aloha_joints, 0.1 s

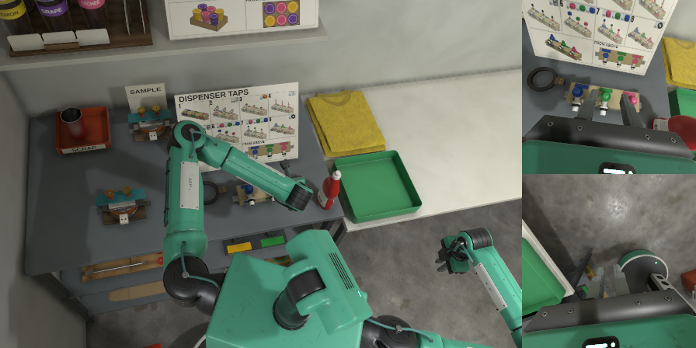R joints 66 85 -72 116 -94 85 -77, 452 -479 167, -1 1 -100, -95 -30 0, 17. L joints 95 24 -109 118 -132 101 126, 574 117 198, 63 36 -69, 50 -87 0, 40. Torso joints 726. Base. Camera -205 86 1453, 53 6 -85, 28 -96 10
[1.658, 0.424, -1.899, 2.060, -2.302, 1.755, 2.196, 0.37, 1.151, 1.487, -1.262, 2.018, -1.646, 1.486, -1.343, 0.15, 0.726, 0.000, 0.000, 0.000]

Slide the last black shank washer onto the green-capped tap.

done
